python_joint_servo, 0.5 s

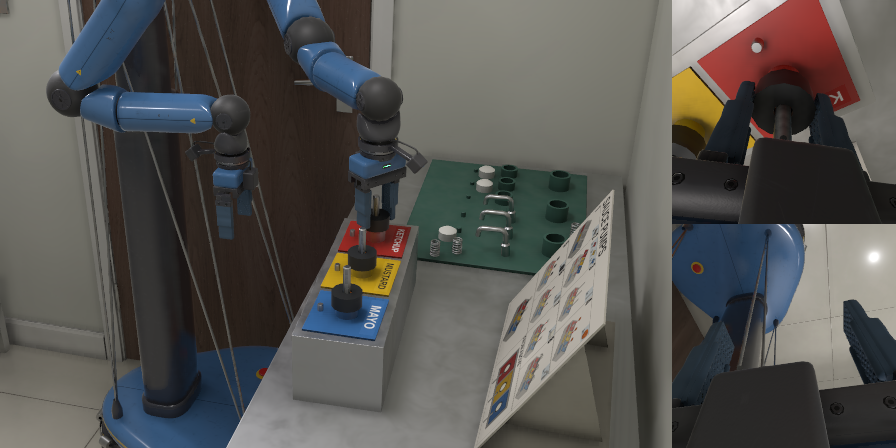R joints -1 -46 140 0 -93 1, 162 -215 92, 0 0 -100, 0 -100 0, 94. L joints -53 51 44 0 -95 -167, 458 -281 175, 0 0 -100, 63 77 0, 48. Torso joints 786. Base. Camera 734 -1700 925, -21 86 -47, 97 24 1
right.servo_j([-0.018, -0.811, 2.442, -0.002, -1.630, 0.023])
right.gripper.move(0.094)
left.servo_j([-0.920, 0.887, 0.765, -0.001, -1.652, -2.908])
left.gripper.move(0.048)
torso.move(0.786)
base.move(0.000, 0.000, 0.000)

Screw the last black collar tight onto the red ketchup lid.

right.servo_j([-0.022, -0.813, 2.443, -0.003, -1.628, 0.027])
left.servo_j([-0.919, 0.884, 0.767, 0.002, -1.650, -2.196])
left.gripper.move(0.060)
